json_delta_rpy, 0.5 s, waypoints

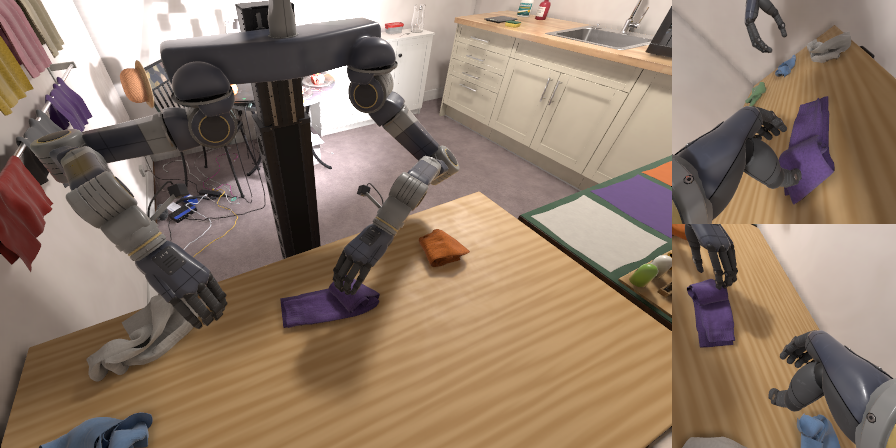R 428 -323 958, 0 0 -100, 81 58 0, 50, tips 15 14 124, 21 79 125, 4 80 125, -13 80 122, -28 82 109. L 425 -16 859, 9 -24 -97, -31 92 -25, 65, tips 15 -8 124, 21 -87 125, 4 -89 125, -12 -88 122, -28 -90 109. Base. Camera 840 -225 1449, -68 29 -67, 41 91 -3

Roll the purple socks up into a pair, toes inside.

{"right": {"position": {"x": 0.2, "y": -0.2, "z": -0.1}, "grip": 0.53, "thumb": {"thumb_x": 0.1, "thumb_y": -0.2, "thumb_z": 0.0}, "index": {"index_x": 0.0, "index_y": -0.5, "index_z": 0.0}, "middle": {"middle_x": 0.0, "middle_y": 0.2, "middle_z": 0.0}, "ring": {"ring_x": 0.0, "ring_y": 0.2, "ring_z": 0.0}, "little": {"little_x": 0.1, "little_y": 0.2, "little_z": 0.0}}, "left": {"position": {"x": -3.9, "y": -10.1, "z": -29.3}, "rotation": {"roll": -1.4, "pitch": -0.4, "yaw": -4.3}, "grip": 0.59, "thumb": {"thumb_x": 0.0, "thumb_y": -5.9, "thumb_z": 0.0}, "index": {"index_x": 0.0, "index_y": 4.3, "index_z": 0.0}, "middle": {"middle_x": 0.0, "middle_y": 4.5, "middle_z": 0.0}, "ring": {"ring_x": 0.0, "ring_y": 4.9, "ring_z": 0.0}, "little": {"little_x": 0.2, "little_y": 4.9, "little_z": 0.3}}, "base": {"forward": 0.0, "left": 0.1, "turn_left": 0.0}}
